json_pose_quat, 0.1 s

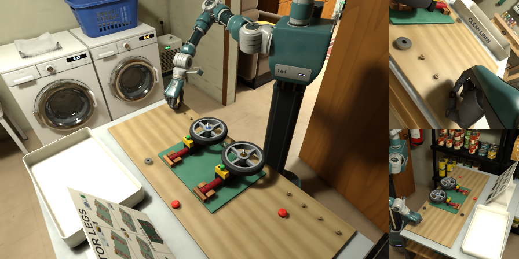R 231 -455 14, 0 1 -100, 100 -5 0, 6, tips 18 31 107, 19 60 108, 7 43 71, -10 40 63, -21 40 57. Base. Camera 1060 118 703, -67 -39 -64, -47 88 -5
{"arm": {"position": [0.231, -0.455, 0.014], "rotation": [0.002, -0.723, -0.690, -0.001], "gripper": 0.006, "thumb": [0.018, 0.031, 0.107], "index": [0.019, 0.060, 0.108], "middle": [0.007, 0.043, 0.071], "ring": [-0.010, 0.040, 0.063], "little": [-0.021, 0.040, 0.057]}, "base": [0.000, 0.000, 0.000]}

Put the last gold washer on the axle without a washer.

{"arm": {"position": [0.231, -0.454, 0.014], "rotation": [0.002, -0.723, -0.691, -0.002], "gripper": 0.000, "thumb": [0.018, 0.036, 0.104], "index": [0.020, 0.053, 0.105], "middle": [0.007, 0.043, 0.068], "ring": [-0.010, 0.040, 0.060], "little": [-0.021, 0.040, 0.055]}}
